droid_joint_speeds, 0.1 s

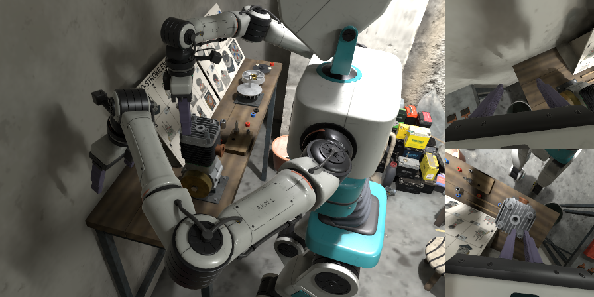R joints 108 -9 -82 66 -76 102 -127, 419 107 252, -1 0 -100, -41 91 1, 21. L joints 107 68 -88 110 -92 83 32, 509 318 230, 42 -7 -91, -18 -98 0, 93. Torso joints 345. Base. Camera 34 773 824, 29 -70 -65, -92 -39 0

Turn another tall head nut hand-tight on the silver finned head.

[0.04, -0.02, -0.01, 0.03, -0.02, 0.01, -0.01, 1.00, 0.00, 0.00, 0.00, 0.00, 0.00, 0.00, 0.00, 0.28, 0.000, 0.000, 0.000, 0.00]
